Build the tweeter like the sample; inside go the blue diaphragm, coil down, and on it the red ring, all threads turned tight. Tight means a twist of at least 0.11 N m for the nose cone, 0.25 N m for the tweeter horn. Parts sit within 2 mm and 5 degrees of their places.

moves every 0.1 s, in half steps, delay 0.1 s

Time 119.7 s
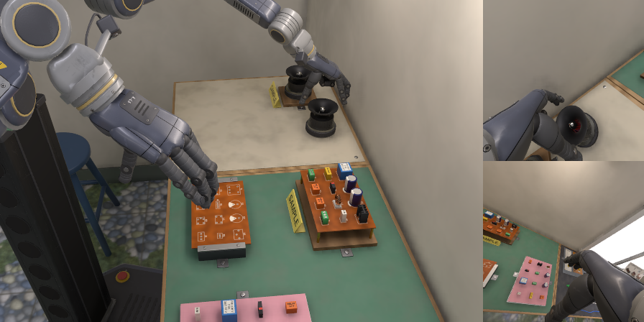C539 R472601367500600500598500480096t515488623i521606624m504606625r487607622l472604602e399584319 L551670526500600500400500494096t516512623i523396625m506395625r490460566l479461560e463584563

Le473584498
Le475586491
L500498500e477582484
Le478582477
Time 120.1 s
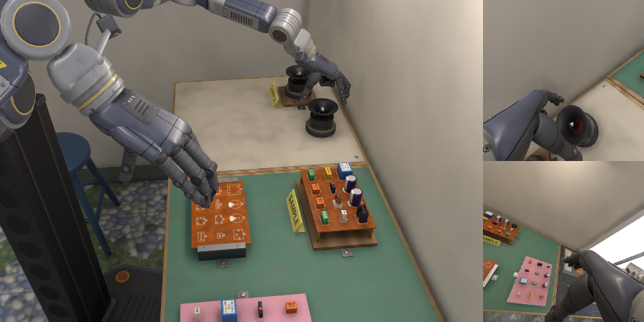C539 R472601367500600500598500480096t515488623i521606624m504606625r487607622l472604602e399583319 L551669526499600500400499494096t516512623i523396625m506395625r490460566l479461560e457603563

Le481580471
Le486576464
Le489562464
hold
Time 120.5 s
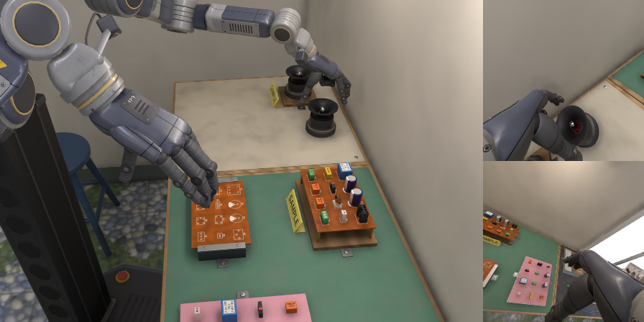C539 R472601367500600500598500480096t515488623i521606624m504606625r487607622l472604602e399583319 L551669527500600499400500494096t516512623i523396625m506395625r490460566l479461560e452623555

hold
hold
L497498500500498500500t499493501i500503500m500503500
L497498500500494500500t499484501i500511500m500512500
L499500499500480500500m500512500
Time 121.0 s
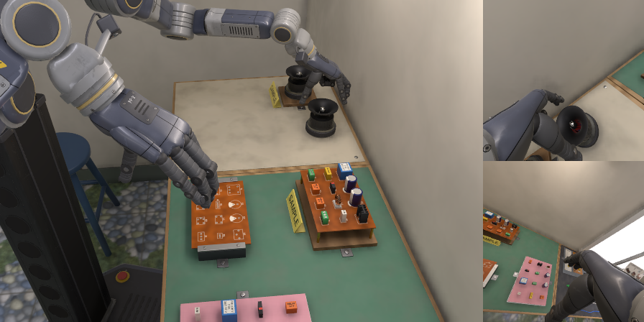C539 R472601367500600500598500480096t515488623i521606624m504606625r487607622l472604602e399583319 L551669527500600500400500494096t515510624i523398625m506395625r490460566l479461560e451624554

L499500499500466500500t500488500i501507499m500512500
L497498500500458500500t500488500i501509499m500512500
L497498500501454499500t500493500i500512500m500512500
L499498499501454499500t500493500i500511500m500510500
